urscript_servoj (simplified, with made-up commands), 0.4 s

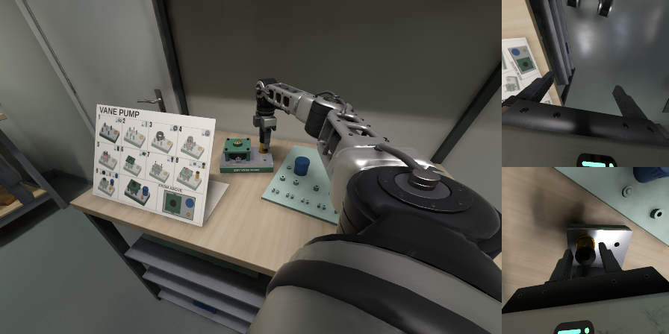R joints 83 64 -77 41 -97 92 103, 451 -617 88, 0 0 -100, -80 60 0, 48. L joints 108 18 -76 90 -72 109 -103, 402 38 288, 0 0 -100, 0 100 0, 110. Torso joints 428. Base. Head -52 36. Camera 94 -69 437, 50 -64 -59, -79 -62 0
right: servoj([1.4462, 1.1203, -1.3376, 0.7104, -1.6988, 1.6085, 1.7903])
right: rq_move(143)
left: servoj([1.8915, 0.3201, -1.3276, 1.5706, -1.2488, 1.9013, -1.7990])
left: rq_move(0)
set_torso([0.428])
set_base([0.000, 0.000, 0.0000])
set_head([-0.9083, 0.6286])

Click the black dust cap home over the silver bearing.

right: servoj([1.4964, 1.1326, -1.3339, 0.7258, -1.7196, 1.6593, 1.7916])
left: servoj([1.8918, 0.3204, -1.3274, 1.5717, -1.2484, 1.9013, -1.7981])
set_base([0.000, 0.000, -0.0001])
set_head([-0.9070, 0.6285])
